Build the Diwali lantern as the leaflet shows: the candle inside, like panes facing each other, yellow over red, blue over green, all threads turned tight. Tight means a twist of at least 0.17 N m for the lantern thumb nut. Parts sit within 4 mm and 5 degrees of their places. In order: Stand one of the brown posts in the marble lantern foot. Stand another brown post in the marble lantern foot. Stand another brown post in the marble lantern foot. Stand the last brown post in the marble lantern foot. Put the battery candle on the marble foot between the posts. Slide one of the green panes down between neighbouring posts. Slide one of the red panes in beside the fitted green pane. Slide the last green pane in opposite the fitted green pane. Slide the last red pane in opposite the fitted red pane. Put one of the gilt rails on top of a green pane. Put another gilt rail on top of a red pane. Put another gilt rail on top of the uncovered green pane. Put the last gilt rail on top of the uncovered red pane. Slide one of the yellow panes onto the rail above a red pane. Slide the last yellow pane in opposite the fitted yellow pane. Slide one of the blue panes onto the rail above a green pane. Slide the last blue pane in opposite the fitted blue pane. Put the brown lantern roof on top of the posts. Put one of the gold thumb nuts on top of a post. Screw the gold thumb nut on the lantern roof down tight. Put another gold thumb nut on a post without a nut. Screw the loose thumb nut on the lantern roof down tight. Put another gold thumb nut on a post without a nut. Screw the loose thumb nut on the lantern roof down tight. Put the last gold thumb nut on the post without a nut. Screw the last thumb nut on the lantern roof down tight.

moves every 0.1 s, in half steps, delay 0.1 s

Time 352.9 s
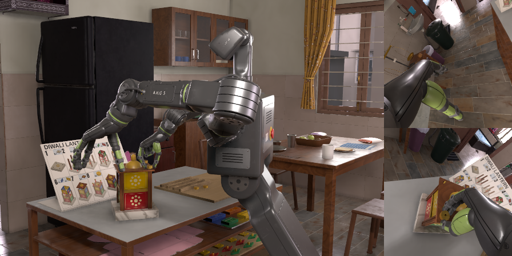C507 R458594680499600499401500516016t514530624i524562625m506561625r490542556l478542551e529533739 L440566538500600500595500469096t515512623i521394624m504394625r487393622l472396602e522519484

R500498497503612500500
R500498497503614500500e387494431
R501498498503616500500e398462419
R503498500504616498500e416422412
R502498501502616497500e435420413
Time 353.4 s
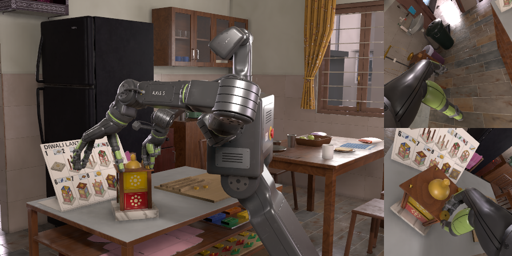C507 R458594679499600498465501594016t515530624i524562625m506560624r490542556l478542551e503530724 L439566538500600500595500469096t515512623i521394624m504394625r487393622l472396602e522518484

R500496503501608498500e456442428
R500496503501580498500e474462451
R503498502501554498500e484466461
R503498502501546498500e488428435
R503496502500546500500e490410411
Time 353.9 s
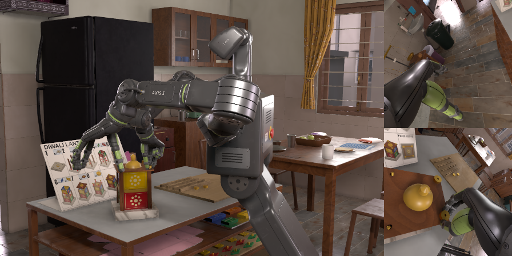C507 R458594679499600499540501592016t515530624i524562625m506560624r490542556l478542551e492515708 L439566538500600500595500469096t515512623i521394624m504394625r487393622l472396602e522518484

R500496503500540500500e495428418
R499496502500524500500
hold
hold
hold
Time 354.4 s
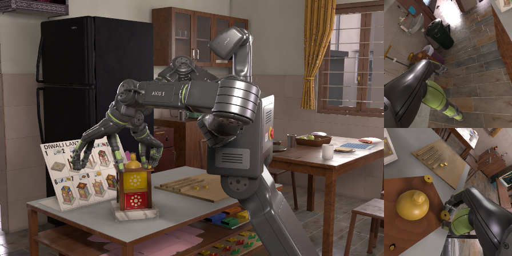C507 R457594679499600500561501579016t515530624i524562625m506560624r490542556l478542551e491501693 L439566538500600500595500469096t515512623i521394624m504394625r487393622l472396602e522519483

hold
hold
hold
R504498501500488500500t502512497i499492498r500501500
R504498501500472500500t501505499i499497499m500499499e504508518
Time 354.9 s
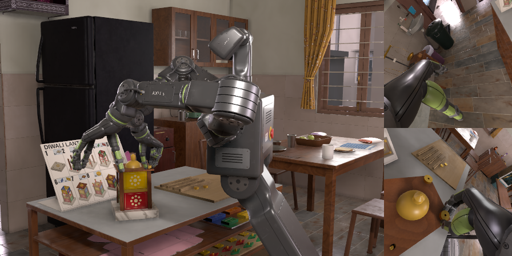C507 R457594679499600500560501580016t515530624i524562625m506560624r490542556l478542551e491501693 L439566538500600500595500469096t515512623i521394624m504394625r487393622l472396602e522518484

R504498501500446500500t500499500i500501500m500501500r500499500e510514537
R503500502500420500500t499497500i500503500m500503500r500499500
R503500502500398500500t499495500i500504500m500505501e526510553
R503498500499386502500t499494500i500506500m500507501r500500503l500499503e539540593
R503498502499384502500t500496500m500506501r500499503
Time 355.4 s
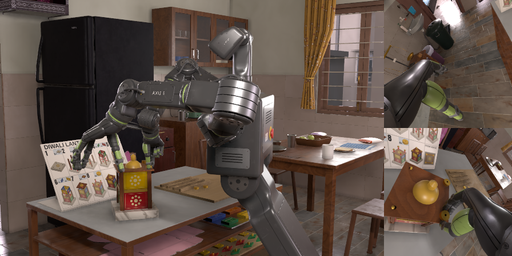C507 R458594679500600500494500600024t515526624i524567626m506564625r490542556l478542551e495503702 L439566538500600500595500469096t515512623i521394624m504394625r487393622l472396602e522518484

R502500504499384502500t500499500i500502500m500504500r500499507l501498506e567532588
R503498500499384502500m500502500l500499504e582540591
R503498500499388502500r500500503l500500503e596548592
R502500501499392502500r500500502l500500502
R500500503499396502500r500500502
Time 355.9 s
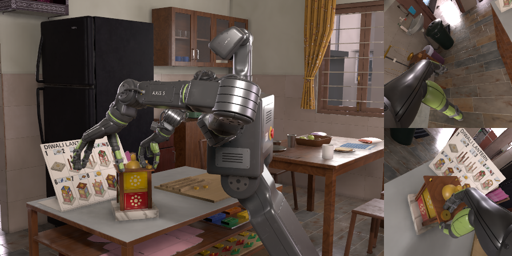C507 R458594679500600499409500542030t515524624i524570626m506569625r490541563l478540557e514513728 L440566538500600500595500469096t515512623i521394624m504394625r487393622l472396602e522518484

R500498503499408502500e577508536
R500498503499424502500r500500502l501500501
R500498503499436502500
R500500503500440500500
R500498503500444500500l500499501e508490499
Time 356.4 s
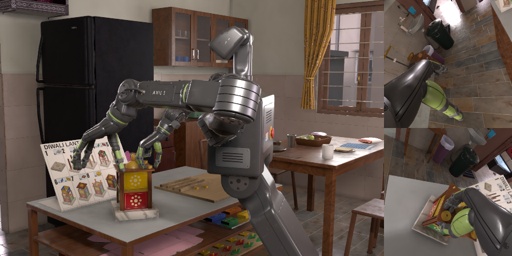C507 R458594679499600500405499468030t515524624i524570626m506569625r490540566l479540559e531516736 L440566538500600500595500469096t515512623i521394624m504394625r487393622l472396602e523518484

R499498502499446502500e507518507
R499498502499448502500e505548516
R500500503500448500500e498562516
R500500503500444500500e493562513
R502498501500432500500e483568507
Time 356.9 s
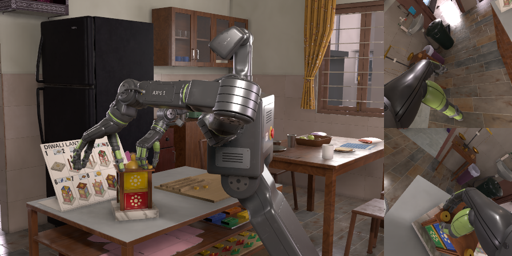C507 R457594680499600500432500427030t515524624i524570626m506569625r490540566l479539560e533523738 L440566538500600500595500469096t515512623i521394624m504394625r487393622l472396602e523518484

R501498498500418500500e464568499
R501500498500406500500
R500500500500394500500
R500498500500386500500
R501498498500382500500e404506448
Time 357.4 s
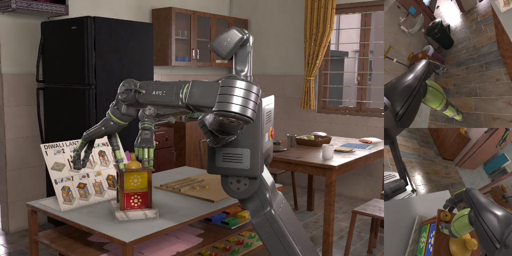C507 R457594680499600500511500401030t515524624i524570626m506569625r490540566l479539560e520537736 L440566538500600500595500469096t515512623i521394624m504394625r487393622l472396602e523519484

R501498498502380501500e407494440
R503498500502382501500e417484437
R502500501502404501500
R500498503503450500500
R502498504503486500500
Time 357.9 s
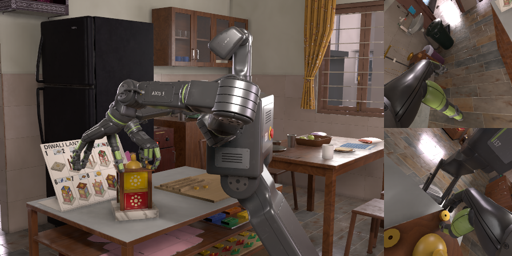C507 R457594679499600498589500454030t515524624i524570626m506569625r490540566l479539560e499537722 L439566538500600500595500469096t515512623i521394624m504394625r487393622l472396602e523518484

hold
hold
hold
R502498501502506501500t500504500i500494500m500495500
R503498502502514501500
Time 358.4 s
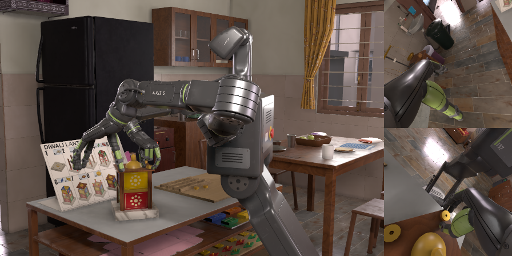C507 R457594679499600499589500455030t515524624i524569626m506569625r490540566l479539560e498537721 L439566538500600500595500469096t515512623i521394624m504394625r487393622l472396602e523518484

R505496504500522500500t500504500i500494500m500495500
R503498502500534500500t500504500i500495500m500495500e518496516
R503500502499558502500t500504500
R503498502499582502500t500502499i499498499m500499499e556496543
R503498502500600500500t501508497i499497498m500497498r500500498l500501498
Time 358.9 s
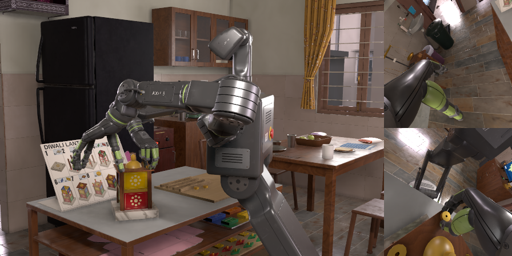C507 R457594679499600500566501425019t515528625i524561626m507563626r490540566l479539560e503537725 L439566538500600500595500469096t515512623i521394624m504394625r487393622l472396602e523519484

R502498504500610500500t502514496i499495498m499494497r500500497l501500497
R500498503499616502500t502515496i499494498m499492497l501501497e595490549
R502498501499614502500r500500497l501501497
R503498502499600502500m500491496r500500497
R503498502499586502500l500500498e560470516
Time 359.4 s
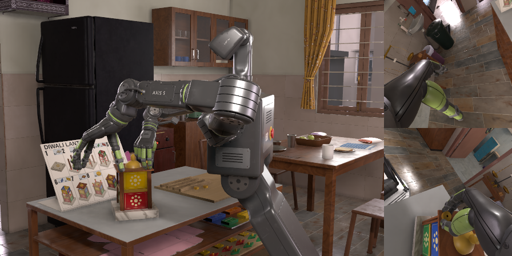C507 R457594680500600500471500404016t515531624i523561625m506564625r490540562l479540556e524534738 L440566538500600500595500469096t515512623i521394624m504394625r487393622l472396602e523518484

R502498501499580502500r500500497l500500498
R502498501500572503500
R502498501499566502500m499491497r500501497l500501498
R502498501500564500500e509508504
R502498501500568500500e503534507
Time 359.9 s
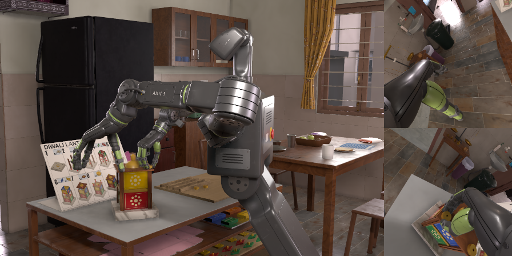C507 R458594680499600500417499444016t515531624i523561625m506564625r490541558l479541553e535528740 L440566538500600500595500469096t515512623i521394624m504394625r487393622l472396602e522519484

R500498503500576500500r500501498l500501498
R500498503500580500500
R500498500500586500500
R500498500500598500500t500513496r499501499
R499498502500606500500
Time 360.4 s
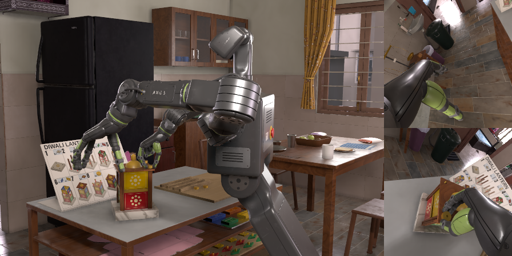C507 R458594680500600499401500516016t516531624i523561625m506563625r490542556l478542551e529533739 L440566538500600500595500469096t515512623i521394624m504394625r487393622l472396602e522518484

R500498500500612500500
R500498500500616500500e390494433
R503500500501616498500e402454424
R503500500502616497500e416424415
R503498502501618498500e436414411
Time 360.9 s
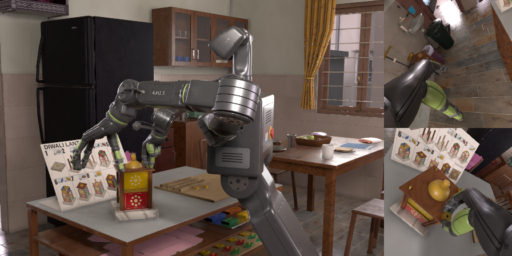C507 R458594679498600499465501594016t515531624i523560625m506563625r490542556l478542551e503530724 L439566538500600500595500469096t515512623i521394624m504394625r487393622l472396602e522518484

R503496502501606498500e456428424
R503496502498578499500e475462452
R503498500498552499500e486482472
R504498501498542499500e489444447
R504496501500542500500e491412420
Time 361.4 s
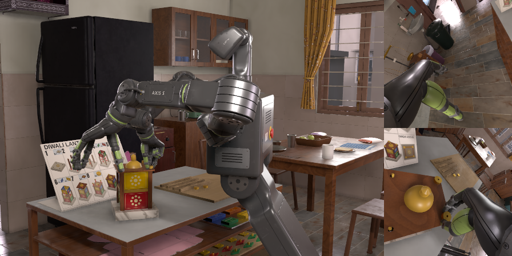C507 R458594679499600499539501592016t515531624i523560625m506563625r490542556l478542551e492515708 L439566538500600500595500469096t515512623i521394624m504394625r487393622l472396602e522518484

R502496501500542500500e495422415
R500496500500528500500e497456443
R502494501500512500500
hold
Rt500513496i500495499m500491496r500501500
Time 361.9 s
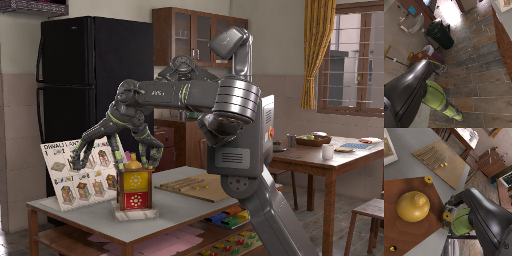C507 R457594679499600500561501579016t515531624i523560625m506563625r490542556l478542551e491500693 L439566538500600500595500469096t515512623i521394624m504394625r487393622l472396602e523518484

hold
R503496500
hold
R504496501
R504496501
hold
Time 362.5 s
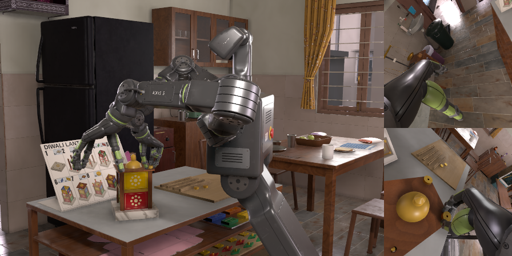C507 R458594679499600500561501580016t515531624i524560625m506563625r490543556l478542551e491500693 L439566538500600500595500469096t515512623i521394624m504394625r487393622l472396602e523518484

hold
R503496500500488500500t500508498i499497499m500494497e503502507
R504498498500472500500t500502500i500499500m500498500e505510521
R504498501500446500500t500498500i500502500m500502500e510514534
R504498501500420500500t499497500i500504500m500504500e517504537
